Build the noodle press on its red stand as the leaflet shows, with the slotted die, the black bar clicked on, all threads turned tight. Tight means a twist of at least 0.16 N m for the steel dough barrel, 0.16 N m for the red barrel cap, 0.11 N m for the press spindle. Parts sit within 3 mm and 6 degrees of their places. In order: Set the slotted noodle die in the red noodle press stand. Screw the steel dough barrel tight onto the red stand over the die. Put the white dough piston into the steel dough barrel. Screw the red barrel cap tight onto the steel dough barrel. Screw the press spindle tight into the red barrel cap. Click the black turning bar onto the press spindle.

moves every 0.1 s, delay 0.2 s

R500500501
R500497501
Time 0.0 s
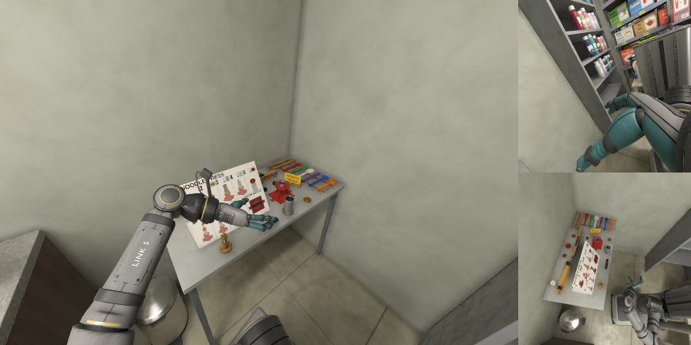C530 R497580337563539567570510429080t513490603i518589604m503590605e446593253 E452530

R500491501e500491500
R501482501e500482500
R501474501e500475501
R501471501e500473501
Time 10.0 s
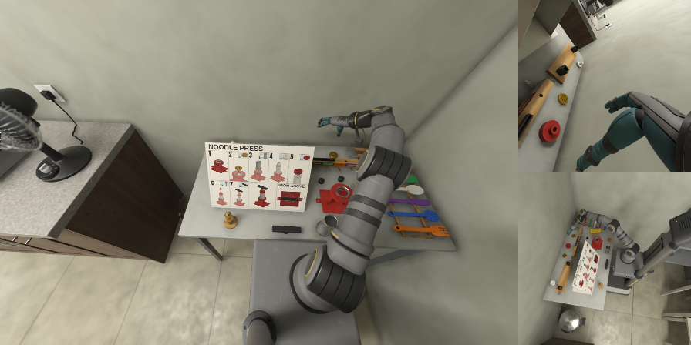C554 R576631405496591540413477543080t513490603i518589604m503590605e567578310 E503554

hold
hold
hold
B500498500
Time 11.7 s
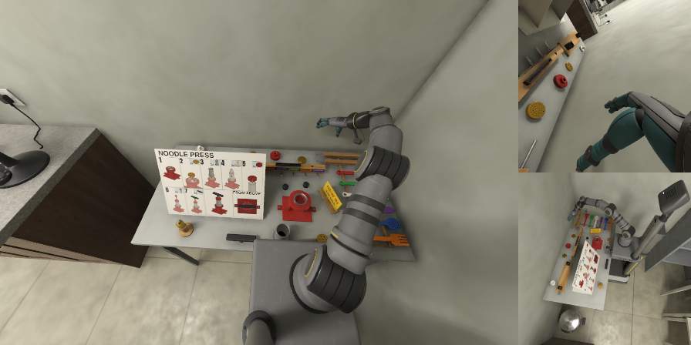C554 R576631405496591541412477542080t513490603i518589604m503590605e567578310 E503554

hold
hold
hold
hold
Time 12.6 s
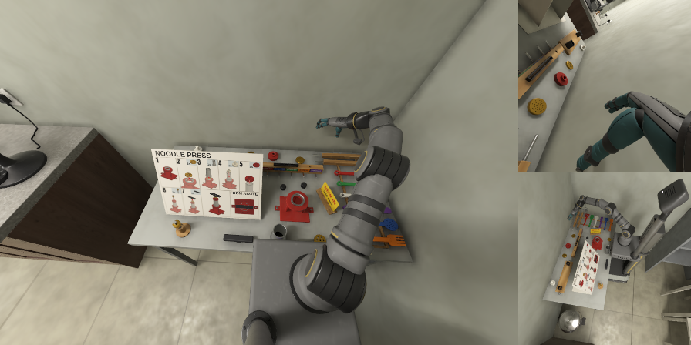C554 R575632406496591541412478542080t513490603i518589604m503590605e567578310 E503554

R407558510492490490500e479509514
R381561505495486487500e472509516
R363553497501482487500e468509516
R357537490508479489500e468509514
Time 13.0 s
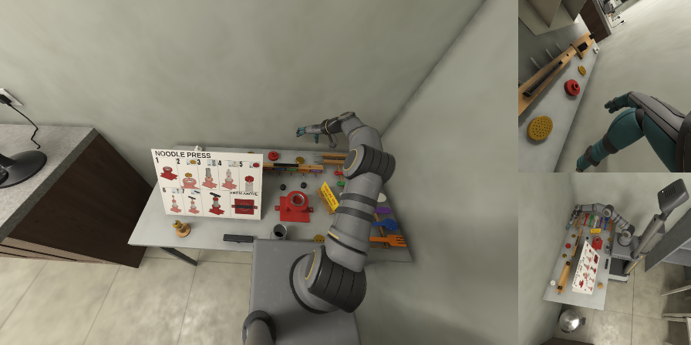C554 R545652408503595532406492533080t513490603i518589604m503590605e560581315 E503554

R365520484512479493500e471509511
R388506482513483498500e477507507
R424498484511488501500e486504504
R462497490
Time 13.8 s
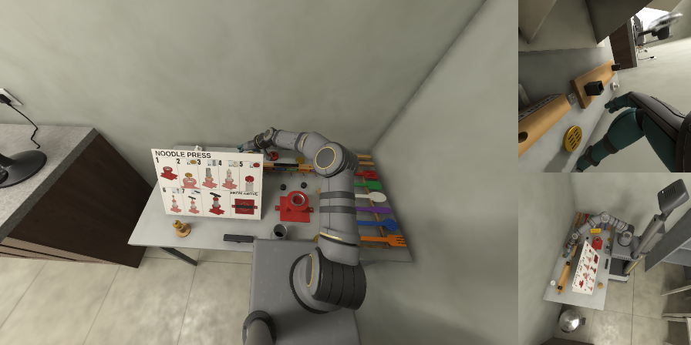C554 R485661401500587548400498502080t513490603i518589604m503590605e547584320 E503554

hold
hold
R502499500
hold
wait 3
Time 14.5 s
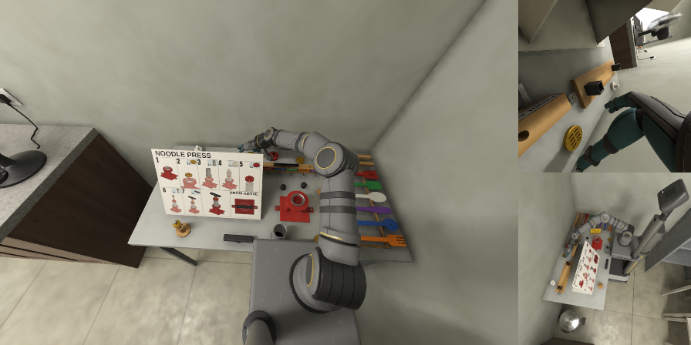C554 R486661401500588548400498502080t513490603i518589604m503590605e547584320 E503554

Ri499500500m500489500
Ri497500500m500467492
Ri496500500m501452473
Ri496500500m502460461
Rm502480466
hold
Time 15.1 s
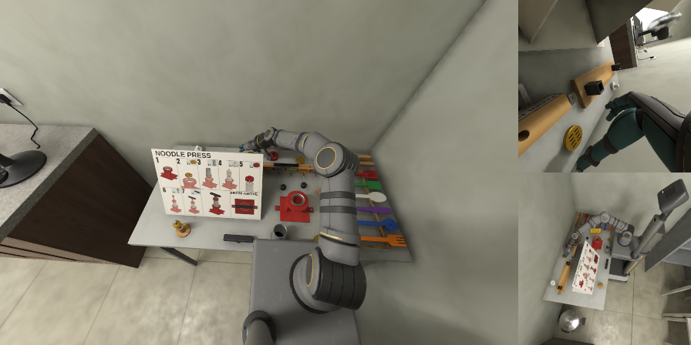C554 R486661401500588548400498502066t513490603i515589604m504548589e547584320 E503554

Rm500499493
hold
R501503502t500504501i500495501
R501511506
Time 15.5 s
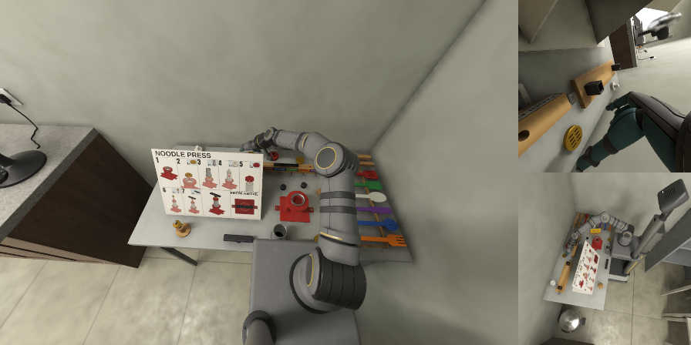C554 R486661401500588548400498502060t513489603i513588604m505537563e547584320 E503554

R500522512t500505501i500495501
R500531516500499500500t500507500i500499499
R500534518i500501499
R501530516i500502498
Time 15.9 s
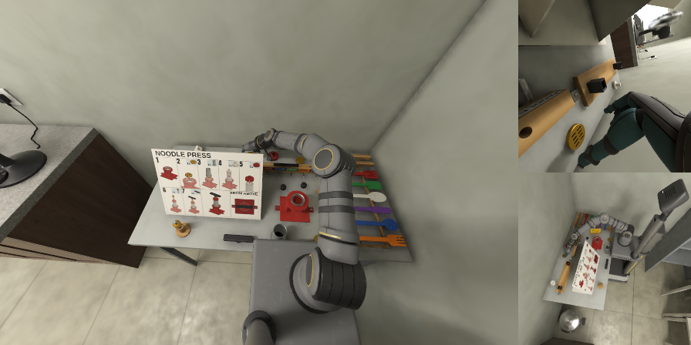C554 R485666404500588548400498502051t513494604i513579607m505537562e545592322 E503554

R500524513t500501500
R500519510
R501514507
R501507504
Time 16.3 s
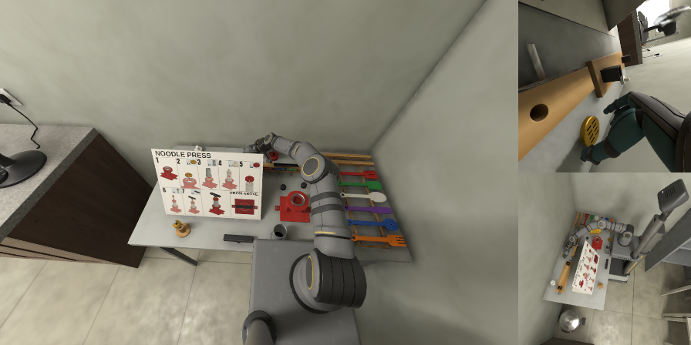C554 R485677410499588548400498502046t513499604i513579606m505537562e541604325 E503554

hold
hold
Rt501502500i500496500
Rt501506500i500493500
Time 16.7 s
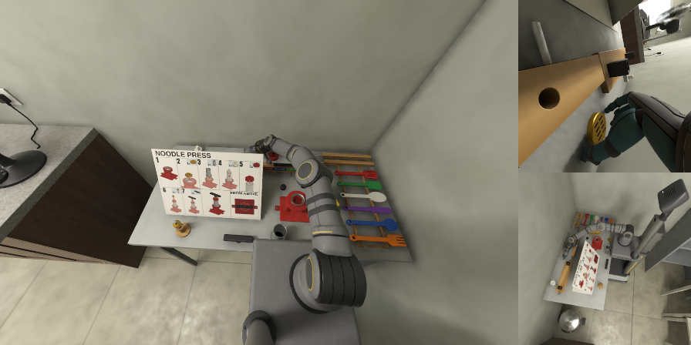C554 R485680412500587548400499502047t512499604i513580605m505537562e540606325 E503554

R500501500500500500500i500493500
Rt501506500i500493500
Rt501506500i500493500
hold
Rt501506500i500494500
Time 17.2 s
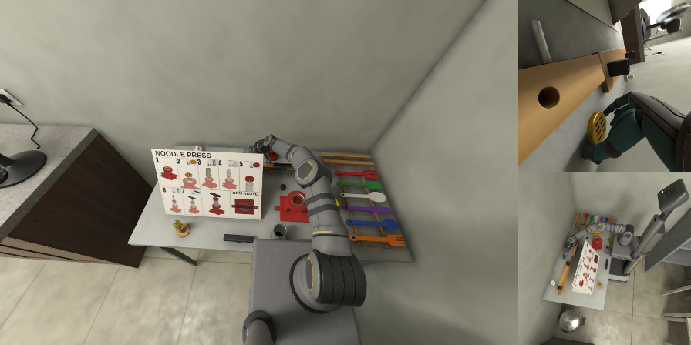C554 R485680412500587549400499502039t512503604i513572605m505537562e539607325 E503554

Ri500495500
Rt501505501i500495501
Rt501505501i500495501
Rt501505500i500495500
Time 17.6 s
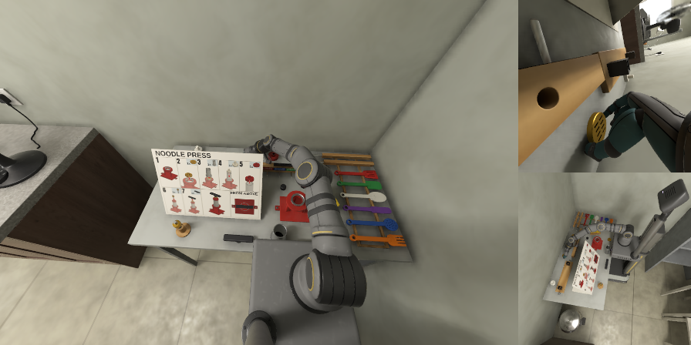C554 R485680412500587549400499502032t511507604i512567605m505537562e539607325 E503554

Rt502502500i501497499
Rt502508500i501492499m500500499
Rt502514499i502487498m500500497
R501500499t503516498i502485497
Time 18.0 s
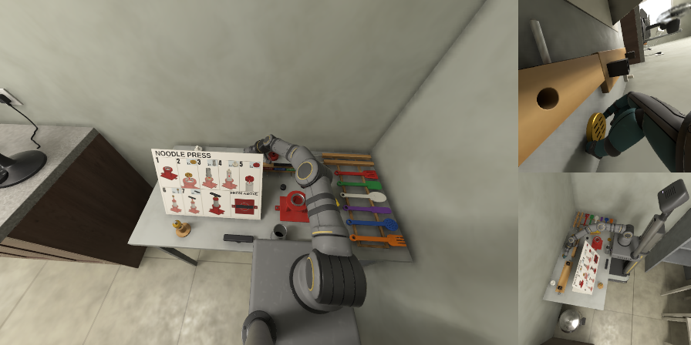C554 R485680412500587549400499502029t511509604i512565605m505537562e539606325 E503554

R501493500t503517498i502484497m500500497
R500482500m500500497
R500469500t501516498
R501459499m500500497
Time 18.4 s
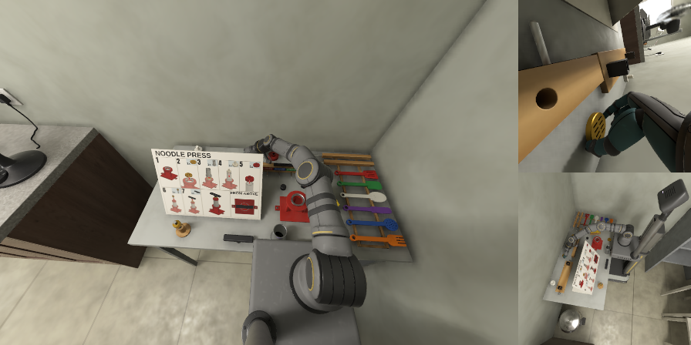C554 R485677412500588548400499502028t513510605i513564605m505537558e540605325 E503554

R501461499
R501468500
R500481500t500516498m500500498
R501491500
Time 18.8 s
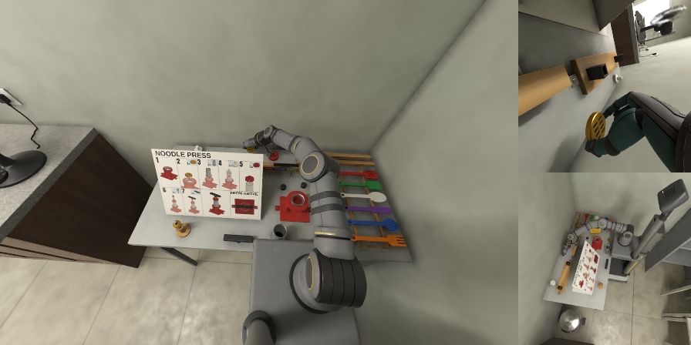C554 R485664412500587549400499502028t513510605i513564605m505537556e541595323 E503554

hold
Rm500501498
hold
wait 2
R500499499
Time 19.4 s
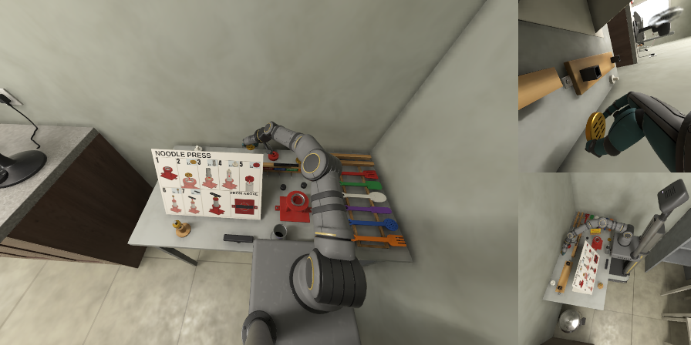C554 R485662411500588548400499502028t512510605i513564605m505538553e541594323 E503554

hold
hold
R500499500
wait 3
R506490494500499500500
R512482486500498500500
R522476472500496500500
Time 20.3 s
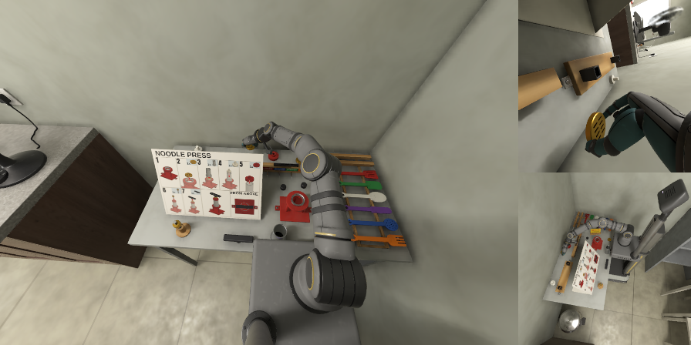C554 R485662411500588548400499502028t512510605i513564605m505538553e542593323 E503554

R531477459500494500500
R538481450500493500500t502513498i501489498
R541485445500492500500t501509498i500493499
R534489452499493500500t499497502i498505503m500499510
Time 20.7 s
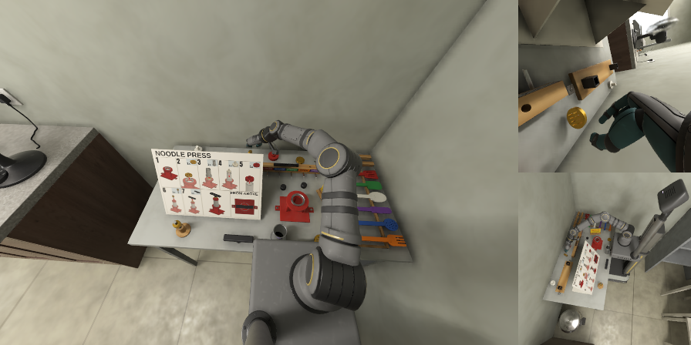C554 R494654401497587549400499496007t513524603i514550603m505538553e556579316 E503554

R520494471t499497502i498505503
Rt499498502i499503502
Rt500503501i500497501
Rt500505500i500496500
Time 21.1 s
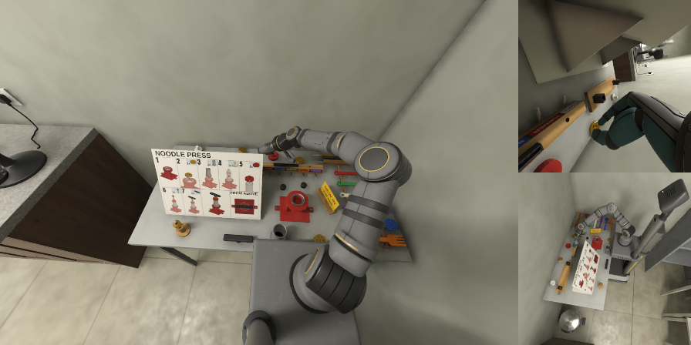C554 R504650386494587549401499489005t513526604i513551605m505536561e566573308 E503554

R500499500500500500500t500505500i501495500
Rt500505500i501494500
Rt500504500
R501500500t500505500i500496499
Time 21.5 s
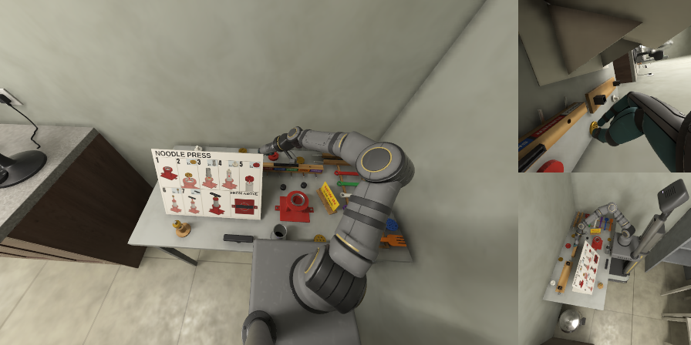C554 R504650386494587548401499489000t513530604i514547606m505537562e566573307 E503554

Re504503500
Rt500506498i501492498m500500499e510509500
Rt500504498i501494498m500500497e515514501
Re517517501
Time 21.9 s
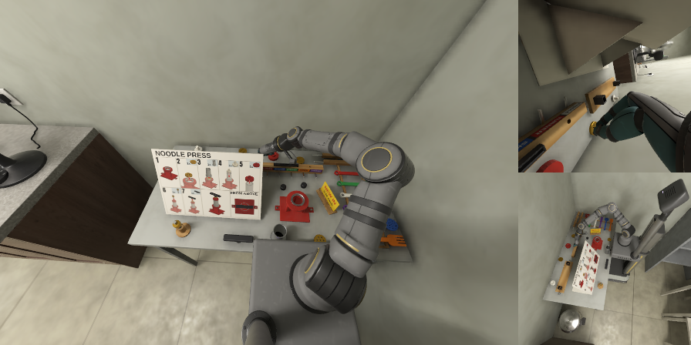C554 R504651386494587548401499489000t513534605i514544605m505537562e567574308 E503554

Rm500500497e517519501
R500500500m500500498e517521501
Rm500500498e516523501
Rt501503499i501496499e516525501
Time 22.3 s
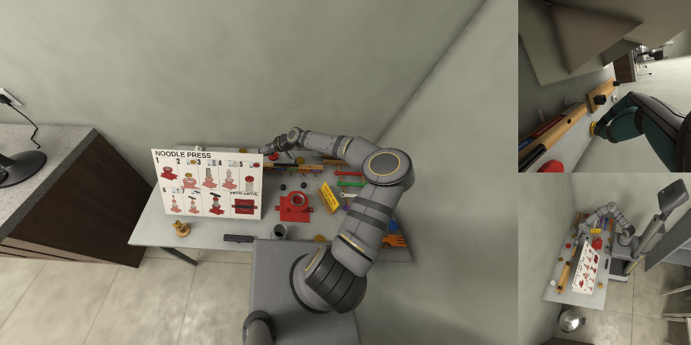C554 R504651386494587548401499489000t512534604i514542605m505537559e574581308 E503554

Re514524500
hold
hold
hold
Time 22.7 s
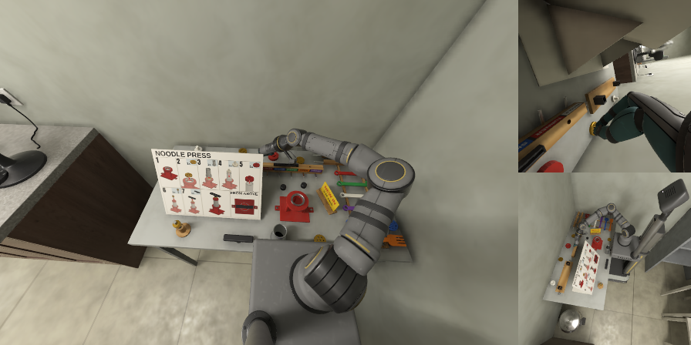C554 R504651386494587548401499489000t513533604i515542605m505537558e578589308 E503554

R499500501
R495503508501502500500t500499500i500501500
R490508516503505500500t499485502i498517503m500500502
R486512523504507500500t500471501i498533502m500500504
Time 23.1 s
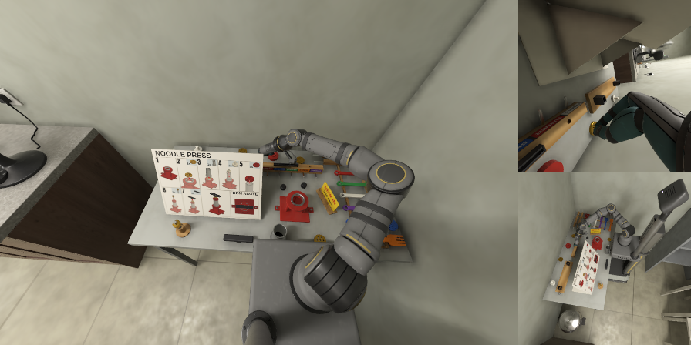C554 R503651387494587549401499490000t513532604i515542605m505537558e578589309 E503554

R484513526504507500500t500470500i498536500m500500505
R482514527504507500500t500479498i499524497m500500503
R481515527504507500500
R481515525504507500500i500504498
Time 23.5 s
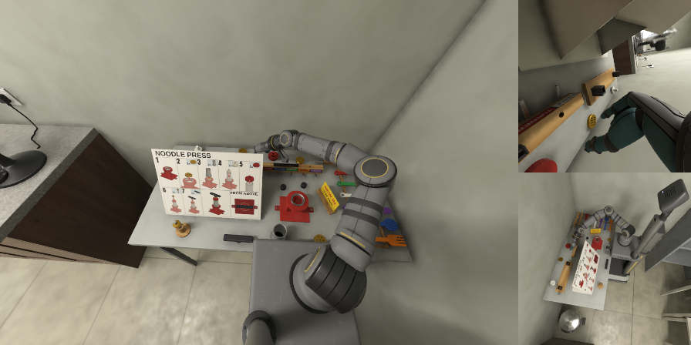C554 R498656396499585553400499498039t512504605i512574608m505537562e570591315 E503554

R481515523503506500500
R482514521503504500500
R482513518502503501500
R483513516
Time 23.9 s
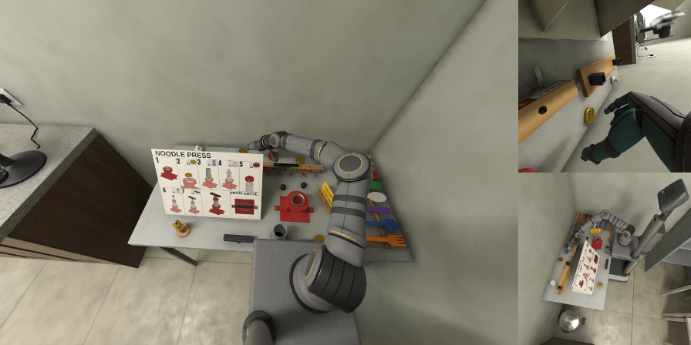C554 R490662405503583556400499506045t512500604i512578605m505537562e559595320 E503554

R483513514501502500500
R482513513
R482512513501501500500
R483512512
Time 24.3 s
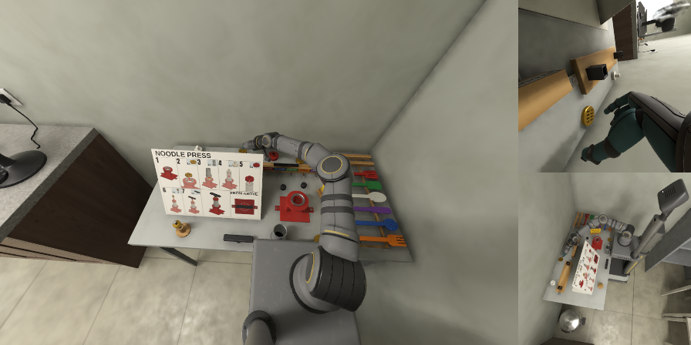C554 R484667411504582557400499508045t512500604i512578606m505537562e550601323 E503554

R485511510
R490507506
R496503502
hold
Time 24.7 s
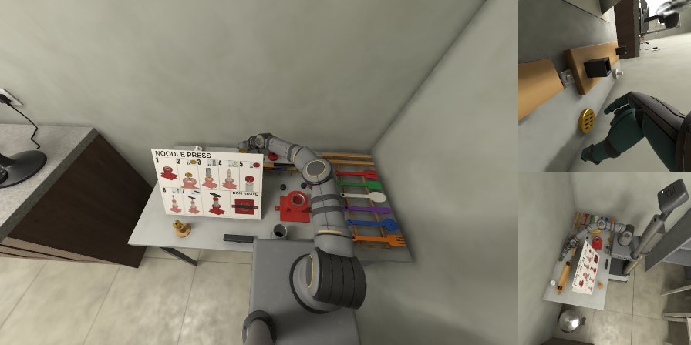C554 R478671414504582557400499509045t512500604i512578606m505537562e543608325 E503554

hold
hold
R496506504t500504500i500498500
R491512508t500506501i500496501
R489516509t501519500i501483500m500500498
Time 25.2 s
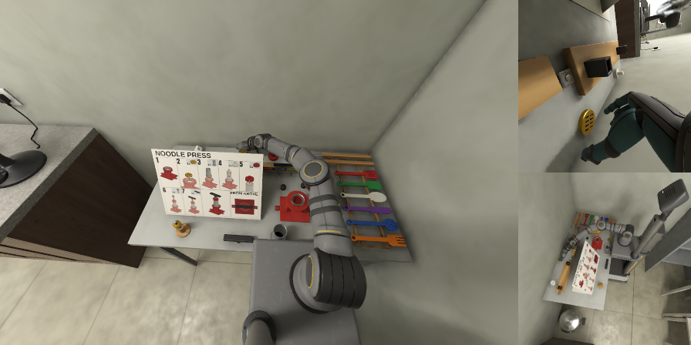C554 R478671415504582557400499509045t512500604i512578606m505537562e542609325 E503554

R492516507t500501500i501500500m500500501
R495515505t501512499i501490499m500500499
R497514504t500492500i500507499m500500501
R499509502
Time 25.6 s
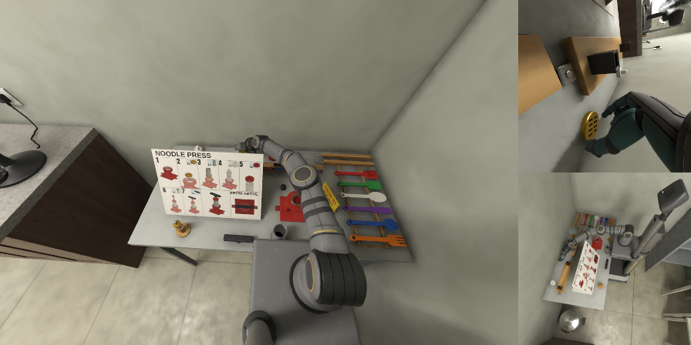C554 R474677418504582557400498509031t513510605i513570606m505537562e533617324 E503554

Rt500491500i499507500
Rt502494500
Rt503495500i500502500
hold
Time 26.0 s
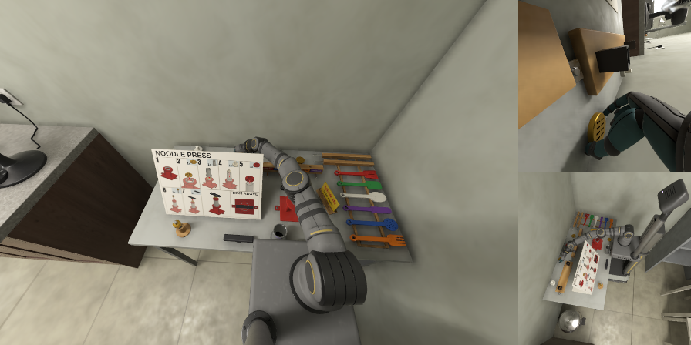C554 R473680418504582557400499509038t511505605i512575605m505537562e530620323 E503554

Rt503504500i501496500
Rt503513500i501488500m500500497
R501499500t503519499i502483499
R502495499t502518499i501484499
R503489498t502516498i501486498m500500497
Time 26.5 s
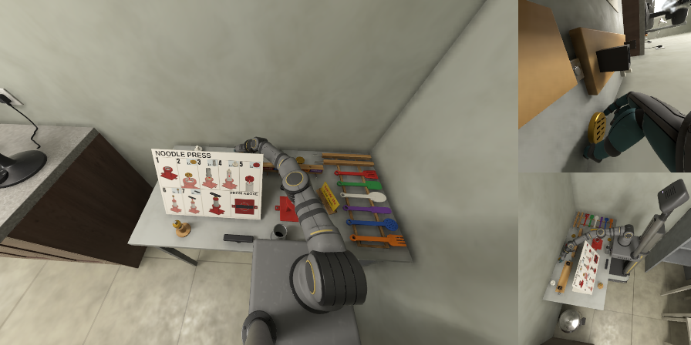C554 R473680419504582557400499509033t511508605i513570606m505537561e530619323 E503554

R508482496i501486498
R512479492t501515497i501485497m500500497
R517479488m500500497
R520480486
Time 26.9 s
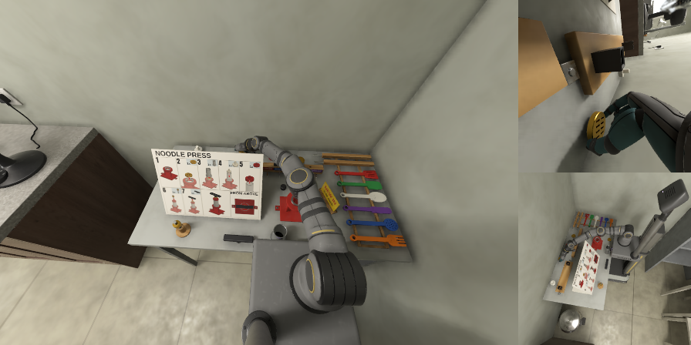C554 R475676417504582557400499509027t512512605i513567605m505537558e537613325 E503554

R521481486
R518484488t500515498m500500498
R511490492
hold
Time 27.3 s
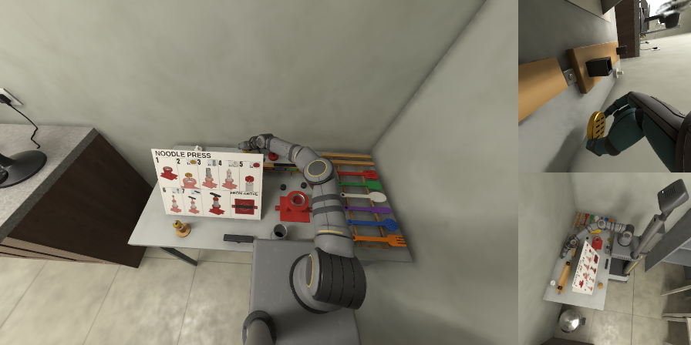C554 R482669413504582558400498509027t512512604i513566605m505537555e548603324 E503554

Rm500501499
hold
R501499500
R502497499
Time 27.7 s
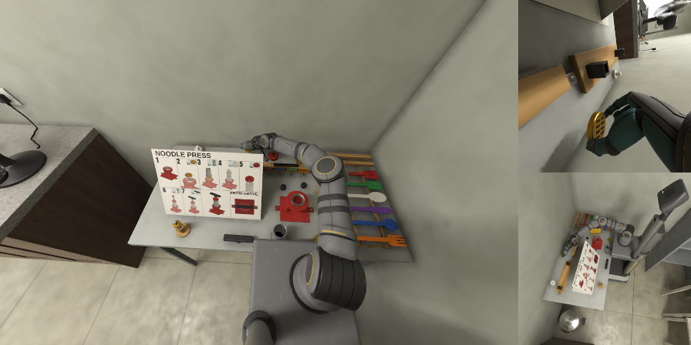C554 R484667411504582557400498509027t512512604i513566605m505538553e550601324 E503554

R505491494500499500500
R509483487500498500500e518485494
R518478476500496500500
R524477466500494500500
R529479459500492500500
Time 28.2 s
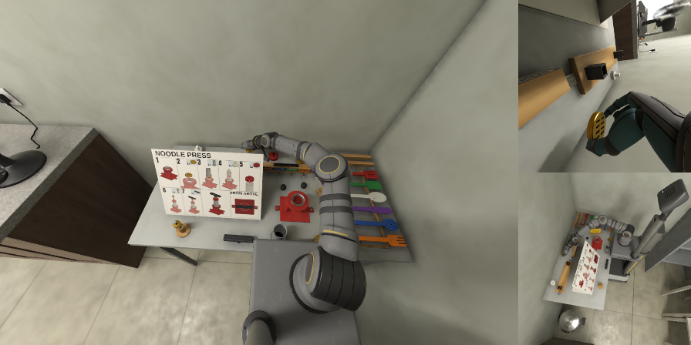C554 R486664408503582557400499507027t512512604i513566605m505538553e556596321 E503554

R530481456500491500500
R531483455499491500500
R531485455499491500500
R531487455499491500500t499516498
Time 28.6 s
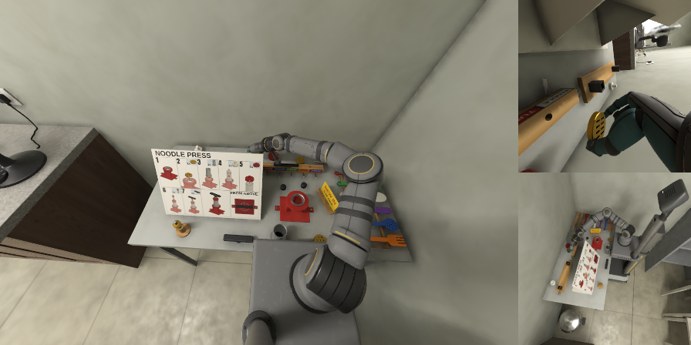C554 R496656394498582558400499497027t512512604i513566605m505538553e573588312 E503554

R531487455500491500500
R531488454500491500500
R531489454499491500500
R531491454499491500500
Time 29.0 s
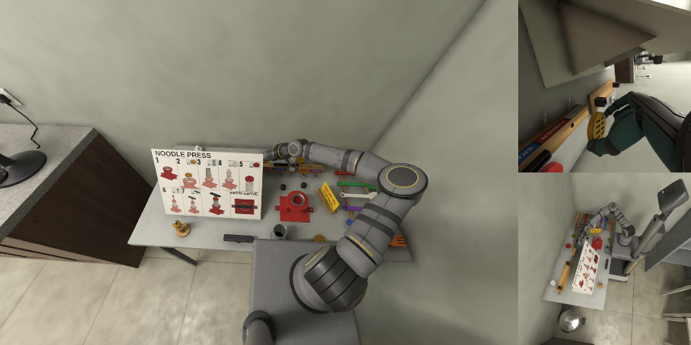C554 R507651377491582557401499486027t511512605i513566605m505538553e587587298 E503554

R531491455499491500500
R531492454500491501500
R531494454500490501500
R531496454500490500500e517519448
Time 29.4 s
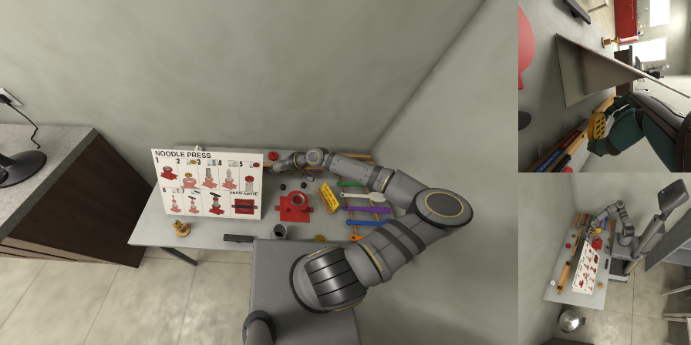C554 R518648360485582555403499475027t510512605i513566605m505538553e598590281 E503554

R530497454499491500500e512518447
R530501455499491500500
R528505458499492500500
R522510468499493500500
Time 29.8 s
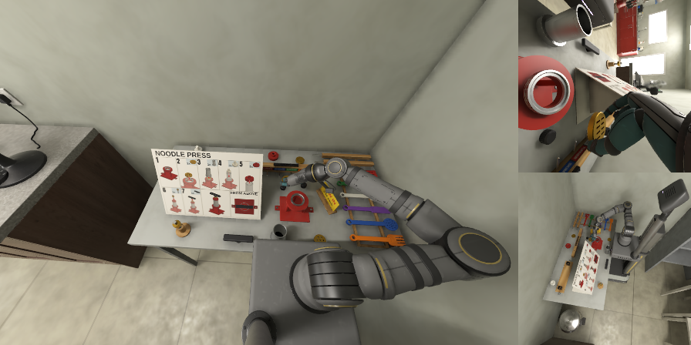C554 R530647343479582554407499464027t510512605i513566605m505538553e604596261 E503554

R514512478499495500500
R507510489t502515497
R503505496500499500500
R501501500
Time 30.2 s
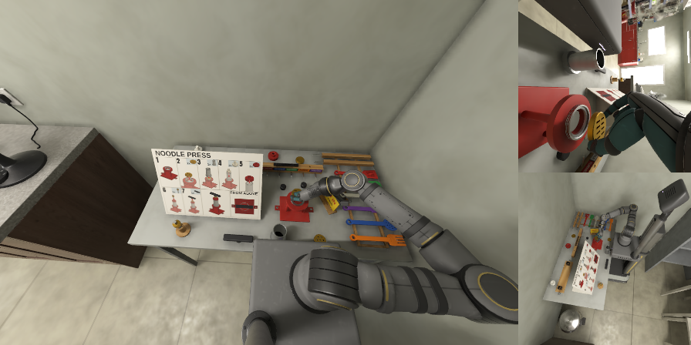C554 R537650331475582551410499457027t510512605i513566605m505538553e604600250 E503554

hold
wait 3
R500500501
hold
hold
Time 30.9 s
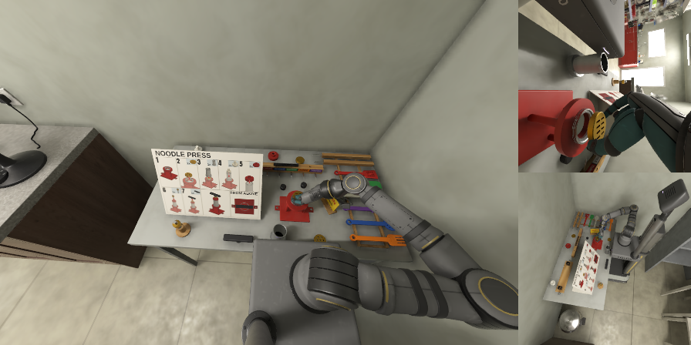C554 R537651331474582551410499456027t511512604i513566605m505538553e604601250 E503554

hold
R500504501
R500508501499500500500
R500509501
R500507501
R500506501
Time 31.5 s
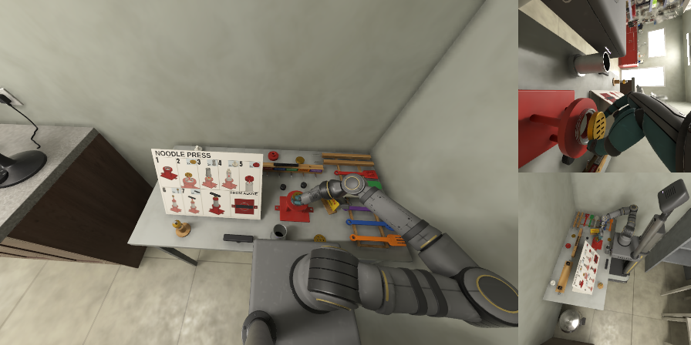C554 R537654331474582551410499456027t511512604i513566605m505538553e604601251 E503554

R500505501
hold
hold
R500500500
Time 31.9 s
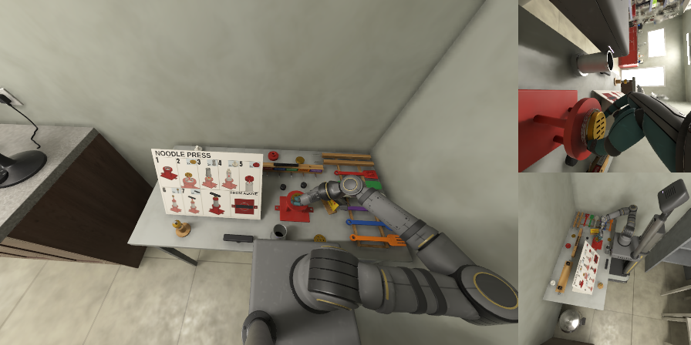C554 R537656331474582551410499456027t511512604i513566605m505538553e604602252 E503554

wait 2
Rt501508499i501493499
Rt500501500i501500500
Rt500499500i500501500
Rt500498500i500501500
R500500501t500498500i500502500
